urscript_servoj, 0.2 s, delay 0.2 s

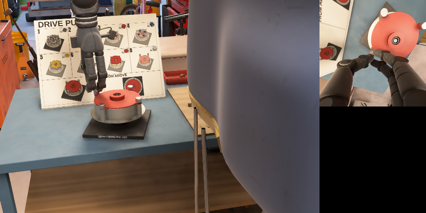R joints 97 -9 -111 88 -69 7 -4, 646 288 120, 0 -1 -100, -98 -19 0, 0, tips 0 -9 176, 15 10 178, -15 4 176. Torso joints 849. Camera -428 410 534, 87 -26 -42, -30 -95 -2
servoj([1.6939, -0.1574, -1.9290, 1.5313, -1.2054, 0.1280, -0.0690])
rq_move(255)
set_thumb([0.000, -0.009, 0.176])
set_index([0.015, 0.010, 0.178])
set_middle([-0.015, 0.004, 0.176])
set_torso([0.849])

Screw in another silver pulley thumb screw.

servoj([1.6149, -0.1359, -1.8317, 1.4959, -1.3167, 0.0614, 0.7111])
set_thumb([0.000, 0.002, 0.170])
set_index([0.015, 0.000, 0.174])
set_middle([-0.015, 0.000, 0.174])
set_torso([0.847])
